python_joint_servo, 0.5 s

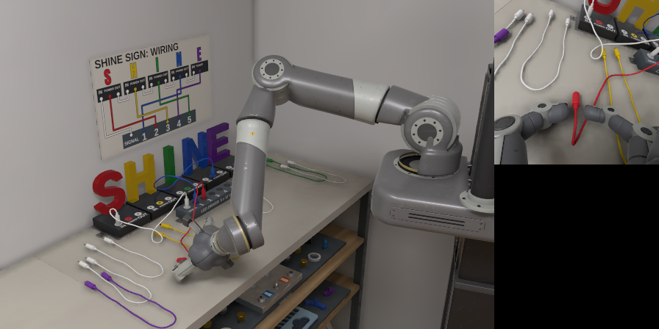R joints 6 76 48 113 82 -103 69, 615 181 21, 70 -34 -62, -24 -94 25, 18, tips 0 -22 158, 30 124 157, 0 19 160, -30 124 158. Torso joints 873. Base. Camera 57 1248 804, 31 -86 -40, -94 -34 -1
arm.servo_j([0.098, 1.323, 0.836, 1.968, 1.433, -1.798, 1.210])
arm.gripper.move(0.018)
arm.move_thumb(0.000, -0.022, 0.158)
arm.move_index(0.030, 0.124, 0.157)
arm.move_middle(0.000, 0.019, 0.160)
arm.move_ring(-0.030, 0.124, 0.158)
torso.move(0.873)
base.move(0.000, 0.000, 0.000)

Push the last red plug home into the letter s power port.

arm.servo_j([0.097, 1.320, 0.838, 1.971, 1.437, -1.799, 1.212])
arm.gripper.move(0.019)
arm.move_index(0.030, 0.125, 0.156)
arm.move_middle(0.000, 0.020, 0.160)
arm.move_ring(-0.030, 0.124, 0.157)
